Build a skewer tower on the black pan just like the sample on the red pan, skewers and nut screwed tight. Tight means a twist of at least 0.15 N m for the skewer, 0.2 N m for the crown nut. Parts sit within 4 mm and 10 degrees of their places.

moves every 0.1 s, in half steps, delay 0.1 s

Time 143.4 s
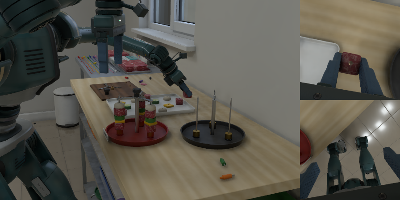C517 R479543461501600500480500402110e454502391 L545598593559579518530499405030e447541621

L528458412502484501500
L528456412500484500500
L527456414500484500500
L527456414500484500500
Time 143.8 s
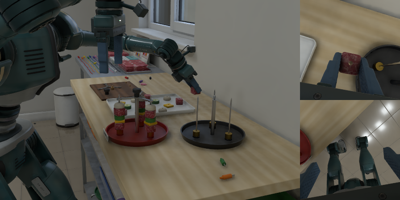C517 R479543461501600500481500402110e454502392 L551589574556579525541500409030e462546612

L528458412500484500500
L528460412500484500500
L528464410501484498500
L527470408501484498500e564490411
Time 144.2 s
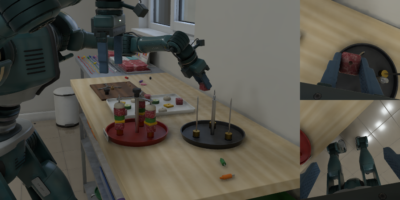C517 R479543461501600500480500402110e454502392 L557580555553579531552500414030e478549597

L528480406500484500500e560478405
L530488405500484500500e553470402
L528498406501484498500e545466401
L525502413501486498500e532478407
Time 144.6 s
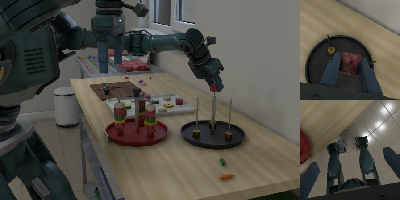C517 R479543461500600500480500402110e454502391 L563576535548579538562500421030e491545577

L519504434499490497500e521492424
L512504458498494499500e511496450
L507502481
hold
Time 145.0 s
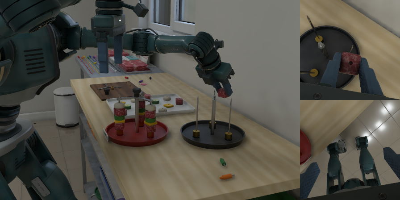C517 R479543461501600500481500402110e454502392 L566577522546579541567499426030e496542561

L500500500
hold
L502500501
L512502509
L521502519
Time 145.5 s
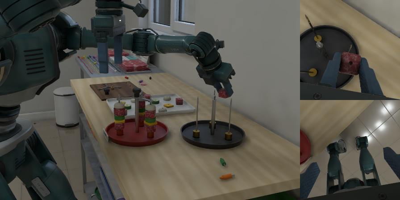C517 R479543461500600500481500402110e454502391 L567577522546579541567499426030e496542560

L532502529
L535504533
L526510523
L513516511
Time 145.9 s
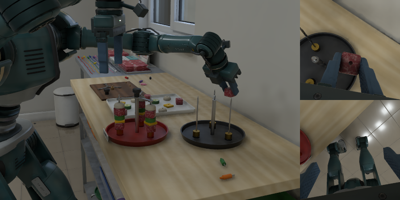C517 R479543461500600500480500402110e454502391 L573578528546579541567499426030e496541560

L506520502
L502524501
L498538499
L498552499
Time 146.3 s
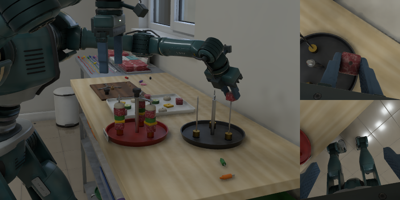C517 R479543461501600500480500402110e454502391 L574583529546579541567499426030e496543560

L500564500
L500568500
L501572498
L501570498
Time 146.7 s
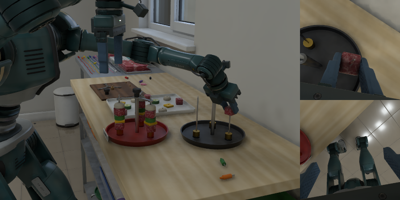C517 R479543461501600500480500402110e454502391 L574597529546579541567499426030e495549559

L500568500
L498562499
L498544499
L501524498
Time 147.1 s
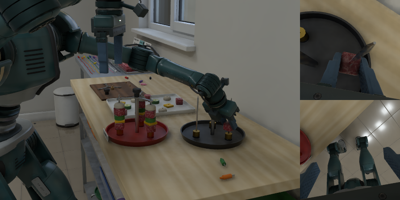C517 R479543461500600500480500402110e454502391 L574611529546579541567499426030e494555557

L501510498
hold
L500500500
hold
L500500500500500500512
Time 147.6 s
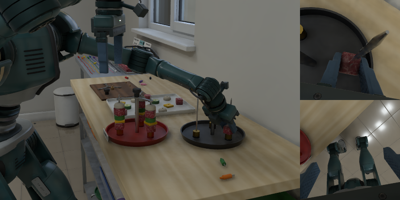C517 R479543461501600500481500402110e454502391 L574613529546579541567499426030e494557556

hold
hold
L500500500
L500498500
L499484497
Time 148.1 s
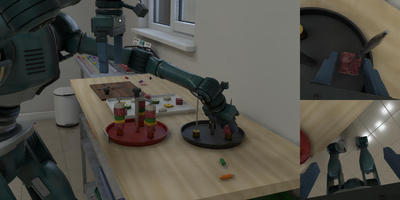C517 R479543461500600500480500402110e454502391 L574613529546579541567499426042e494557556

L495464496
L492436493
L490412492
L489398489
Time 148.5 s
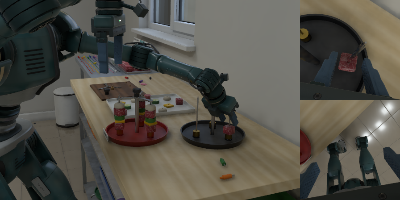C517 R479543461500600500480500402110e454502391 L573603528547579541567499426042e494554558

L486398492
L480408512499500502500
L473424537499502502506
L464458565499502504500
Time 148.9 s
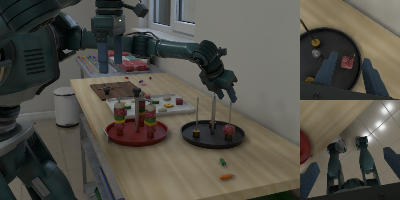C517 R479543460500600500480501402110e454502391 L569582529546579540566499425042e495545562

L458490587498502506500
L456514597498502506500
L456524597498504506500
L455530594498504506500
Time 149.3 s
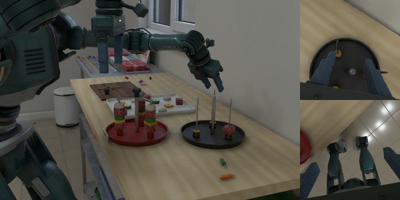C517 R479543461500600500481500402110e454502391 L561580547545581538565500424048e490544581

L455532594498502506500
L458532593498502506500
L458532593497504503500
L456532592497504503500
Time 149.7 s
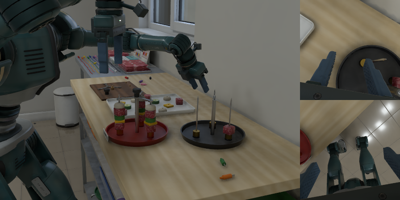C517 R479543461500600500480501402110e454502391 L551586567543583535563500422048e477545599

L455530594498504506500
L456530592498504506500
L458532593496502505500
L456532592496502505500
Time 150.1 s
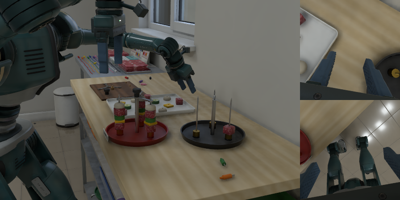C517 R479543461500600500480501402110e454502391 L542593587542585532560500420048e461543613

L458530593497504503500
L457532590497504503500
L457536590498504506500
L461542586498504506500
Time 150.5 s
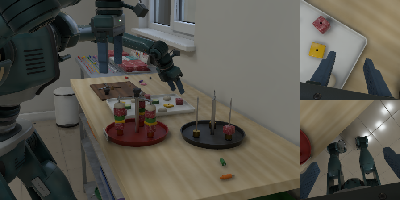C517 R479543461500600500480500402110e454502391 L533600607540587529558500419048e445538622

L464544576
L473540554497502501500
L486530531
L493518512499500502500
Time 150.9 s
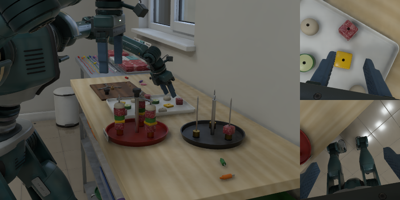C517 R479543461501600500480500402110e454502391 L526609621539588527556500417048e437534624

L499506504
hold
hold
L500512500
L499526502
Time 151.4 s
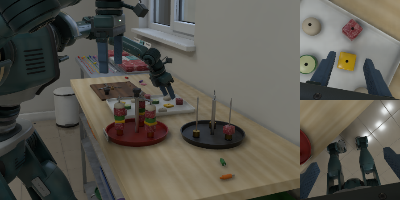C517 R479543461501600500480500402110e454502391 L526610622539588527557500418048e437534624

L499538502
L499544502500502500500
L500538500
L500526500
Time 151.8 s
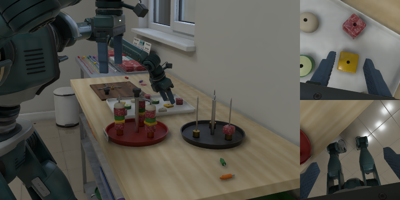C517 R479543461501600500481500402110e454502391 L526619622539588526556500417048e439537623

L500512500
hold
hold
L500500500500500500483
hold
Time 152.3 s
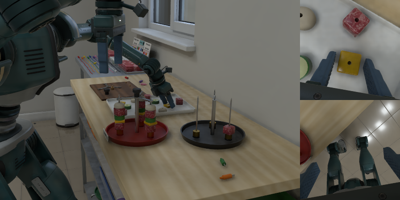C517 R479543461501600500481500402110e454502391 L526621622539588526556500417048e440537623

hold
hold
hold
hold
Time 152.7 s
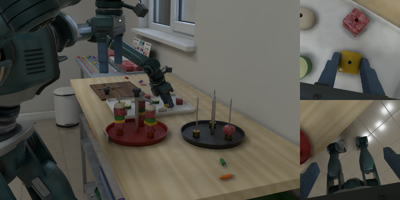C517 R479543461500600500480500402110e454502391 L526621622539588526556500417034e440537623

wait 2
L500482500
L501464498
L503448493
L510440480498498499500
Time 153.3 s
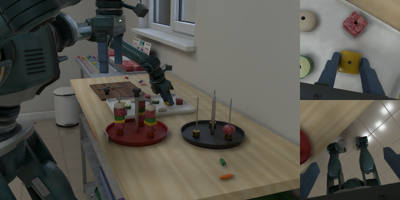C517 R479543461500600500480500402110e454502391 L526618622539588527556500417035e439536624

L522442448500496500500
L536448417500492500500
L544452397500492500500
L548452392500492500500e577524472
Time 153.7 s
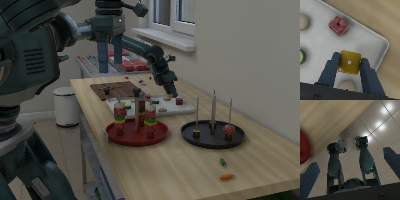C517 R479543461501600500480500402110e454502391 L530605612538588527559500419035e441537623

L547454389500492500500e585520462
L550452388500492500500e589522453
L547456389500492500500e591522443
L547454389500490500500e592514433
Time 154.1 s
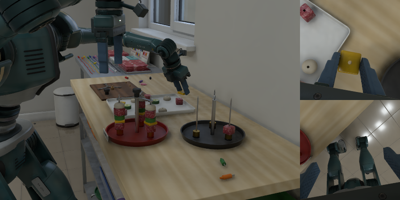C517 R479543461501600500480500402110e454502392 L540595588536588529563500422035e458542615

L548454388500490500500e592508422
L548456388501492498500e586500415
L548462386501492498500
L548468386500492500500
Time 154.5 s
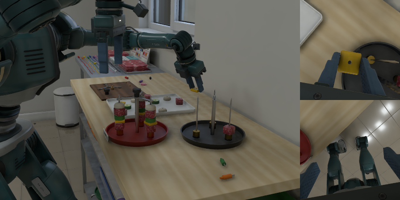C517 R479543461500600500480500402110e454502392 L550585564534589532568500427035e478544599

L549474384500492500500
L549478384501492498500
L548486388501492498500
L541494398499494497500
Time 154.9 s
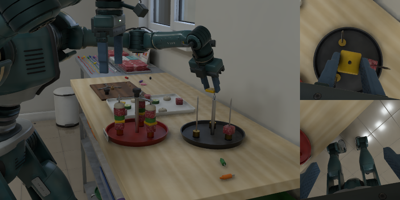C517 R479543461501600500480500402110e454502392 L560579539532589534573500432035e492542575

L531500424499496497500
L521504452
L511504478
hold
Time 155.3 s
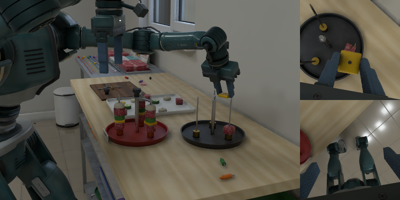C517 R479543460501600500480500402110e454502391 L567579522531588535576500435035e497540555

L502500501500498500500
hold
L500500500
hold
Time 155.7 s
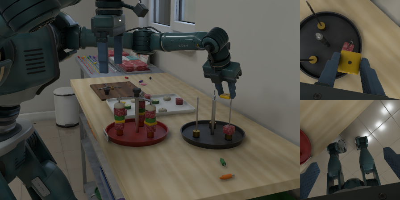C517 R479543461501600500481500402110e454502391 L568579521531588536576500435035e497540554

hold
hold
L499502502
hold
hold
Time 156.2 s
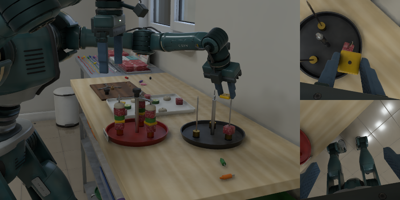C517 R479543461500600500480500402110e454502391 L568579522531588536576500435035e497540554

hold
L509500510
L519500522
L526500533
L527502536
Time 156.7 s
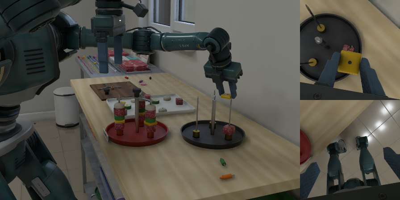C517 R479543461500600500480500402110e454502391 L570579524531588535576500435035e497540554

L520510525
L509518510
L502524501
L500526500
